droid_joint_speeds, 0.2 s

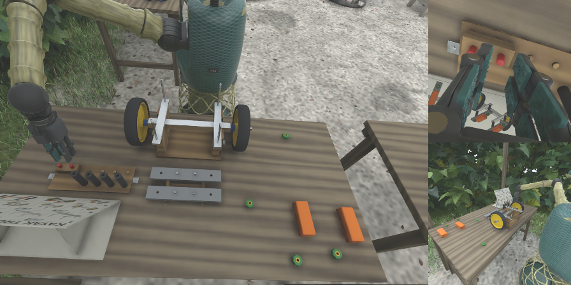R joints 157 59 12 98 -68 -63 22, 714 -590 105, 20 -2 -98, 11 99 0, 27. Torso joints 445. Base. Camera 1142 -130 768, -57 11 -82, 9 99 8

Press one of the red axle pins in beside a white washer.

[-0.02, 0.03, 0.01, 0.00, -0.02, 0.00, 0.00, 0.76, 0.001, 0.000, 0.000, 0.00]
